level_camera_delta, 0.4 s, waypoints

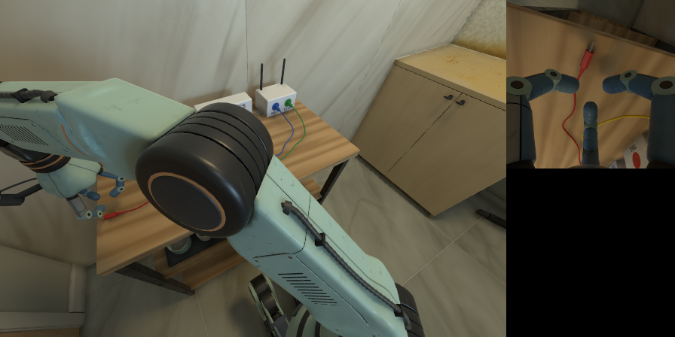R -366 404 221, 1 100 0, -23 0 97, 30, tips 0 -23 133, 20 12 133, -20 12 133. Base. Camera 460, 0 78 63, 100 0 0

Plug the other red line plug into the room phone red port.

R499558490500500500499t500500500i500500500m500500500 B500500500
